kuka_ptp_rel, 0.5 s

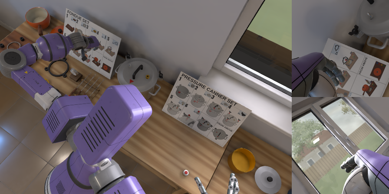R joints 30 35 57 139 -92 74 -111, 358 -301 513, 51 86 -7, 84 -47 27, 96, tips 15 -12 123, 21 106 124, 4 106 125, -13 107 122. L joints 69 122 -64 115 74 -44 9, 299 594 270, -15 41 -90, -99 -10 12, 38, tips 15 -20 124, 23 -73 125, 6 -73 125, -10 -40 66. Torso joints 474. Base. Camera 73 -234 1335, 28 35 -90, 84 -55 5

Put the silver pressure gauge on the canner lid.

R: PTP_REL {A1 0.37, A2 0.49, A3 0.13, A4 0.01, A5 0.14, A6 -0.03, A7 0.47}
L: PTP_REL {A1 14.88, A2 5.68, A3 -30.13, A4 -11.30, A5 26.76, A6 18.93, A7 -19.39}
L: GRIP(38.0)
SET_torso({t1 -1.9})
